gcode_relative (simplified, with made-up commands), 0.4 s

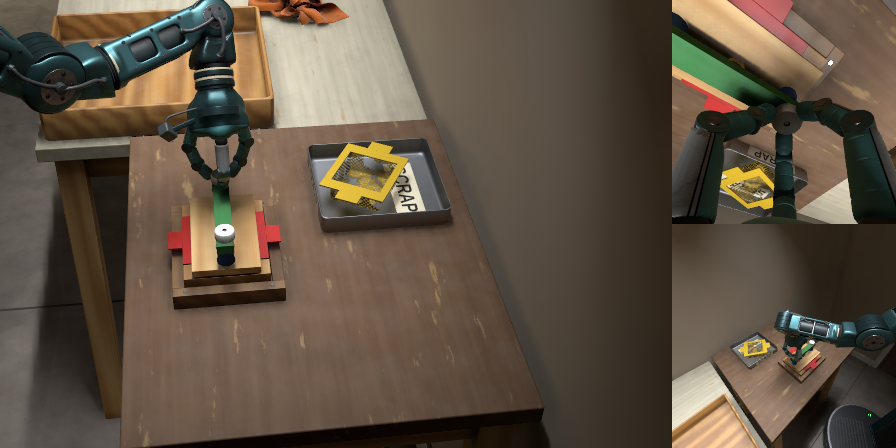R 566 -84 117, 0 0 -100, 50 87 0, 23, tips 0 -17 152, 19 11 152, -17 10 151. Base. Camera -142 -1124 1061, 52 56 -64, 75 -66 2

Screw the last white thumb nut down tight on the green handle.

G91 G1 X-0.1 Y-1.4 Z1.3 A-0.4 B-0.1 C7.2 S8.0
M100 (thumb) 0.0 -1.0 0.8
M100 (index) 1.0 0.0 -0.2
M100 (middle) -0.9 0.9 -0.1
